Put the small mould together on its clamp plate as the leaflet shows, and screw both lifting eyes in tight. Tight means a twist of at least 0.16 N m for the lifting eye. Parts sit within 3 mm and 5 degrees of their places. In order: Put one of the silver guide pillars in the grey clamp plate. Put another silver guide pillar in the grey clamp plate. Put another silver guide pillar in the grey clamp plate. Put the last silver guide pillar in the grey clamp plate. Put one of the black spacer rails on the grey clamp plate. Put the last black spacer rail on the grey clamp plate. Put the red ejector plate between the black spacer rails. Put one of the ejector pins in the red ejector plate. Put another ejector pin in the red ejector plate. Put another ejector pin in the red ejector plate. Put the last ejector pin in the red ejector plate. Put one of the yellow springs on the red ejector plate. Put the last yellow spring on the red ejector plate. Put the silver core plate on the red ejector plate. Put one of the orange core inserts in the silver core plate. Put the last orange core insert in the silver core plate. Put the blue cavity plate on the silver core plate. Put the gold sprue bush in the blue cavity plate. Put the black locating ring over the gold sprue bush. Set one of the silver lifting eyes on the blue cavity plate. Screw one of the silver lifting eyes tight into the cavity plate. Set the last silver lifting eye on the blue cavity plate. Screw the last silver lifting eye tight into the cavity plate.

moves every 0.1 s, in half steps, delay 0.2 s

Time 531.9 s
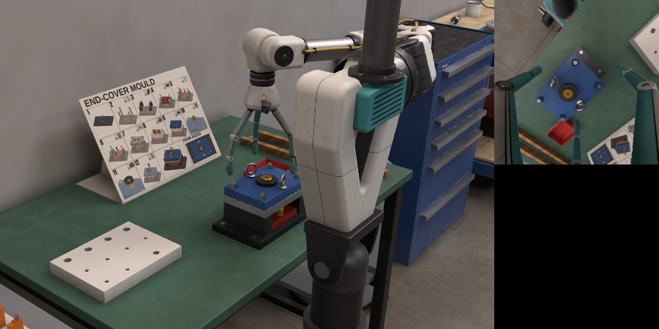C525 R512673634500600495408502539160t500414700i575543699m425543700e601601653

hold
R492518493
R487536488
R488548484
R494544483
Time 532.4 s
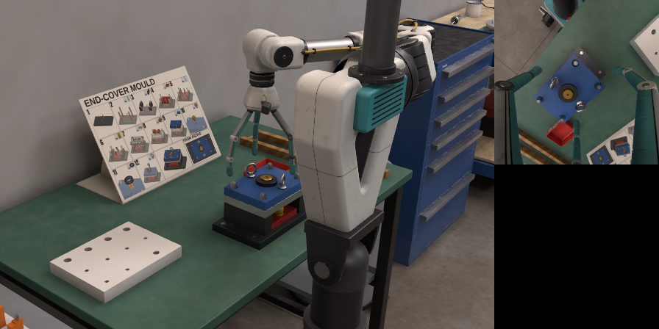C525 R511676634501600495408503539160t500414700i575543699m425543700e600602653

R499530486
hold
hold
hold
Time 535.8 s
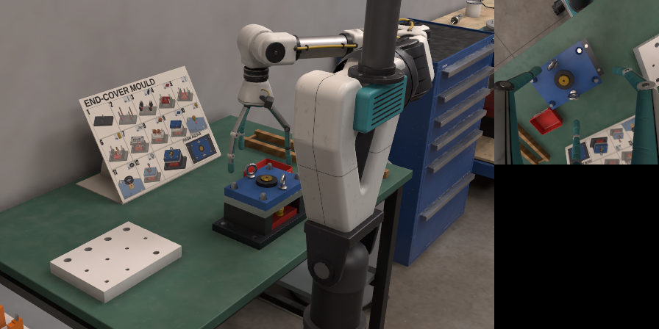C525 R507673645501600498400501502160t500414700i575543699m425543700e598602654

R477502601511408502500
R482500578510414500500e486498503
R487500546510438500500e492496502
R494498522
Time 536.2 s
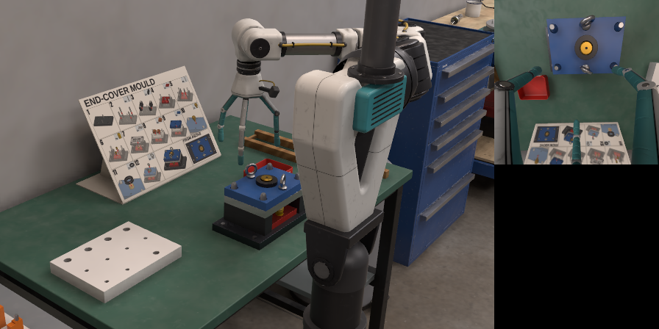C525 R503674663500600502412501453160t500414700i575543699m425543700e594602655

R499498504
hold
hold
hold
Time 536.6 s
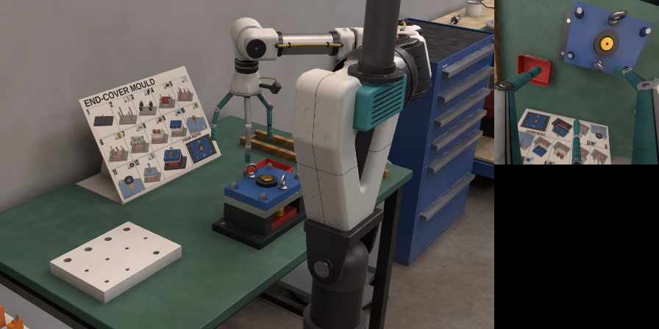C525 R502674666499600505420502440160t500414700i575543699m425543700e594602655

R507516496500500500500
R512534497
R511546502
R505542505
R501528506
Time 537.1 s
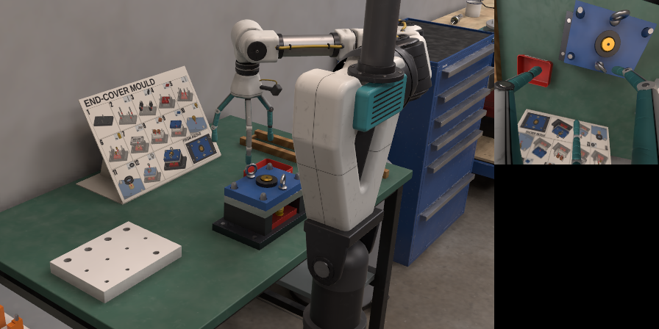C525 R503677666499600505420502440160t500414700i575543699m425543700e595603655

hold
hold
hold
hold
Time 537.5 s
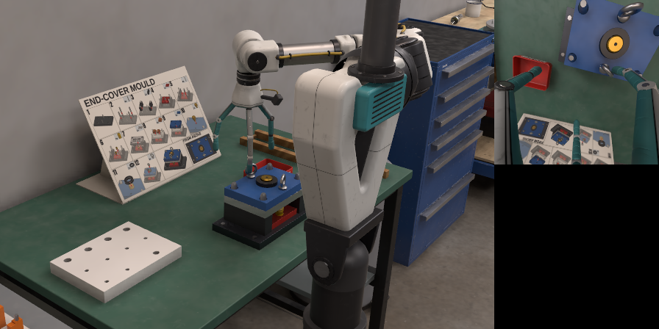C525 R503682667499600505420502440160t500414700i575543699m425543700e595604654

R500498502
R500498508
R499496513
R497496513
R497496515
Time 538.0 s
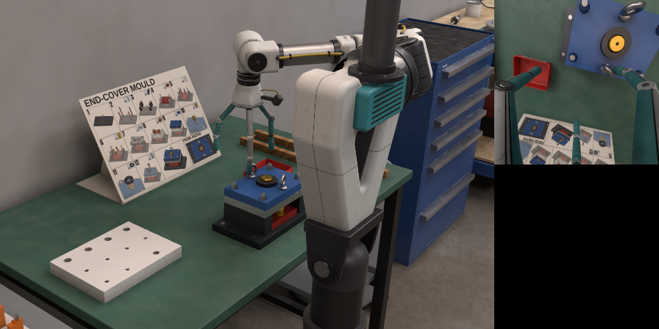C525 R503682668499600505420502440161t500414700i576544699m425543700e595604654

R497496515i495497502
R499496513i492496502
Ri489494503
Ri487493504
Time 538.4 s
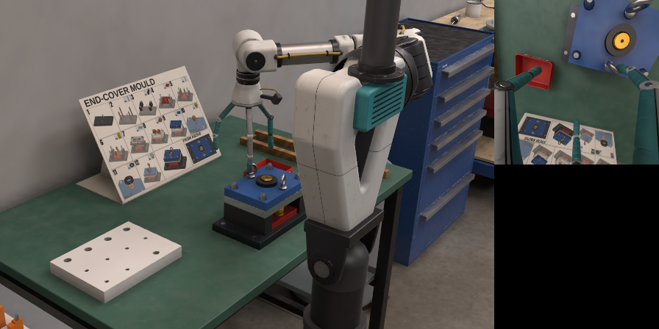C525 R503682670499600505420502440165t500414700i582547697m425543700e594604655

Ri485492505
Ri483491505
Ri481490505
R501490494i480490505
R503480477i478489505
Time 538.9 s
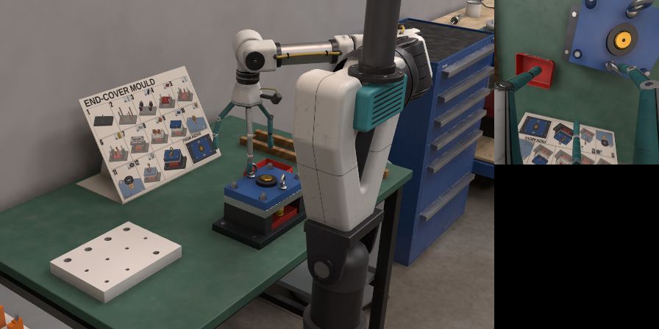C525 R503682671499600505420502440165t500414700i583547697m425543700e594604655

R504462471i478489505
R503436475i481491504
R501432484i486494503
R500452492i491497502
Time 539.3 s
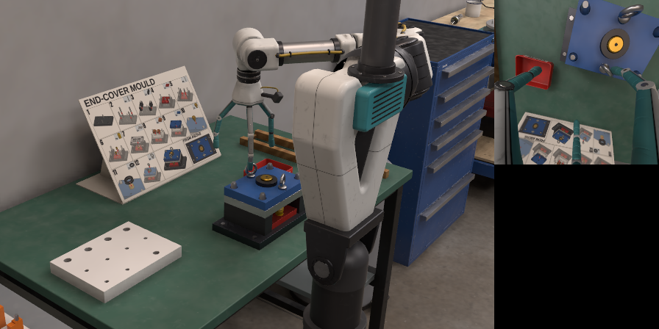C525 R503678667499600505420503440155t500414700i569539701m425543700e595603655

Ri509505499
Ri514507497
Ri512506497
R499496496i506503498
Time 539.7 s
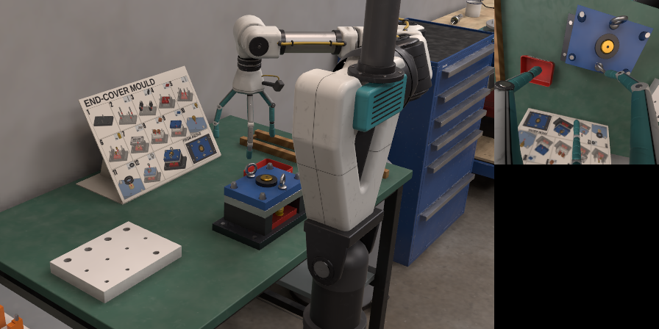C525 R504672667499600505420502440155t500414700i568540701m425543700e595601655

hold
hold
R501474496i501500500
R505446493
R514414487
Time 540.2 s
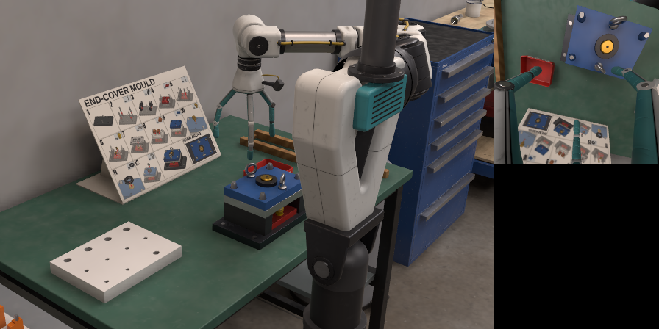C525 R503672667499600505420502440159t500414700i574543700m425543700e595601655

R526396478
R538390469
R546398465
R544418466
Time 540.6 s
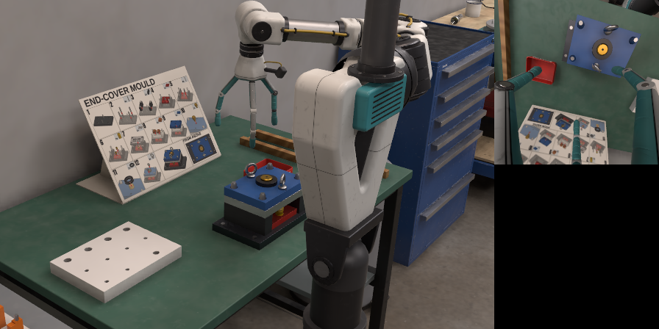C525 R506659665499600505420502440160t500414700i575543700m425543700e598597654

R537438472
R522462481
hold
hold
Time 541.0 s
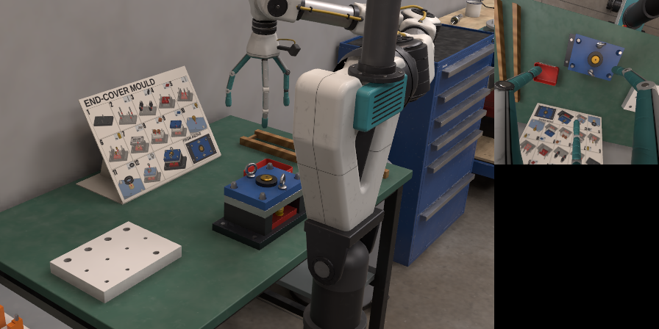C525 R513646660499600505420502440160t500414700i575543700m425543700e603593653

hold
hold
hold
hold
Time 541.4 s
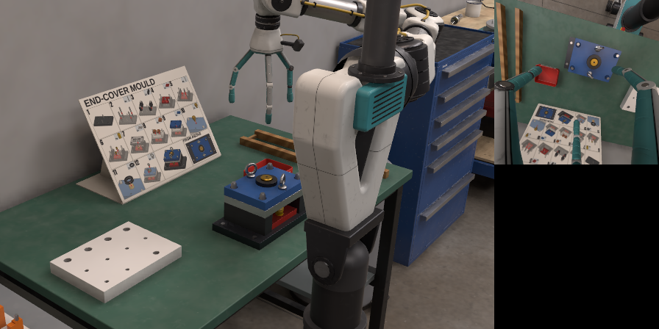C525 R513645660499600505420502440160t500414700i575543700m425543700e603593653

hold
hold
hold
hold
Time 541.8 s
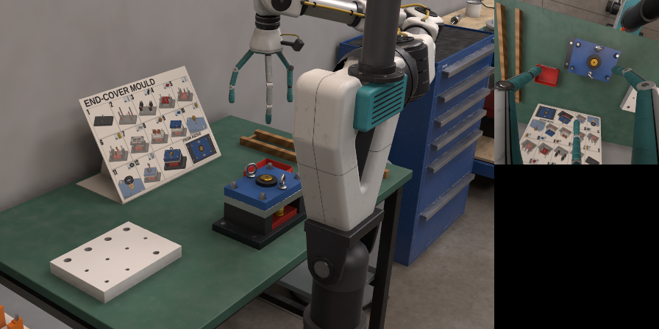C525 R514645660499600505420502440160t500414700i575543700m425543700e603593653

hold
hold
hold
hold
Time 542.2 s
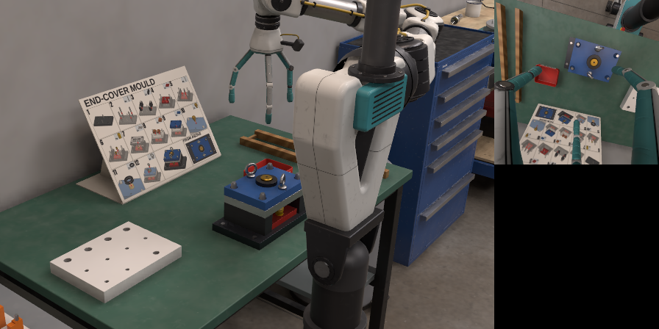C525 R514645660499600505420502440160t500414700i575543700m425543700e603593653

done
